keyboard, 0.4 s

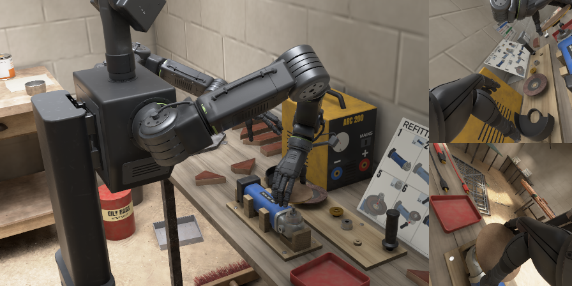R 169 712 1229, 0 100 0, -58 -1 -82, 81, tips 12 -14 101, 18 96 101, 4 91 104, -10 90 102, -24 85 88. L 122 688 1566, 38 92 -5, -84 37 40, 81, tips 13 10 103, 18 -89 104, 3 -90 105, -11 -90 102, -24 -88 86. Base. Camera 856, -2 41 91, 100 5 0

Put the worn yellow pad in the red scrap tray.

R> d7 r1 s18 e15 x1 L> w1
